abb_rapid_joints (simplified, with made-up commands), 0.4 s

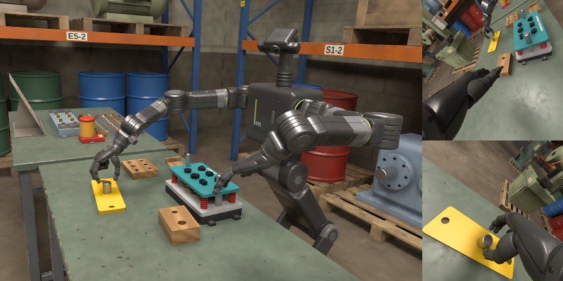R joints 86 24 -98 62 -119 55 -124, 674 -170 74, -1 0 -100, 99 -10 -1, 46, tips 15 16 124, 24 77 125, 6 77 125, -10 40 66, -21 39 59. L joints 113 74 -108 80 -54 73 121, 460 430 216, 0 0 -100, -50 87 0, 23, tips 69 -88 86, 31 -122 114, 6 -130 121, -20 -123 115, -44 -104 100. Torso joints 334. Base. Camera 964 1084 589, -49 -83 -27, -87 50 5
T_ROB_R: MoveAbsJ [86.1,24.4,-97.9,61.7,-119.4,54.8,-124.3], v10, fine, tool0;
T_ROB_R: g_MoveTo 46.3;
T_ROB_R: Set_thumb [15.0,16.2,124.3];
T_ROB_R: Set_index [23.5,77.5,125.4];
T_ROB_R: Set_middle [6.3,77.5,125.2];
T_ROB_R: Set_ring [-9.8,40.0,66.1];
T_ROB_R: Set_little [-20.9,39.4,59.2];
T_ROB_L: MoveAbsJ [113.1,74.0,-108.3,79.7,-53.5,73.4,121.2], v10, fine, tool0;
T_ROB_L: g_MoveTo 23.4;
T_ROB_L: Set_thumb [68.6,-88.1,86.5];
T_ROB_L: Set_index [31.0,-122.5,113.9];
T_ROB_L: Set_middle [5.5,-130.5,120.6];
T_ROB_L: Set_ring [-19.9,-123.4,115.4];
T_ROB_L: Set_little [-43.9,-103.9,99.8];
Set_torso [334.0];
Set_base [0.0,0.0,0.0];

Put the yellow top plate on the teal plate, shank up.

T_ROB_R: MoveAbsJ [85.9,24.3,-98.0,61.8,-120.1,54.6,-123.2], v10, fine, tool0;
T_ROB_R: g_MoveTo 46.6;
T_ROB_R: Set_thumb [15.2,16.4,124.3];
T_ROB_R: Set_index [23.5,77.8,125.4];
T_ROB_R: Set_middle [6.2,77.9,125.2];
T_ROB_R: Set_ring [-9.7,40.0,65.7];
T_ROB_R: Set_little [-21.1,38.9,59.5];
T_ROB_L: g_MoveTo 23.0;
T_ROB_L: Set_thumb [68.8,-87.9,86.6];
T_ROB_L: Set_index [31.2,-122.1,114.7];
T_ROB_L: Set_little [-44.2,-103.5,99.9];
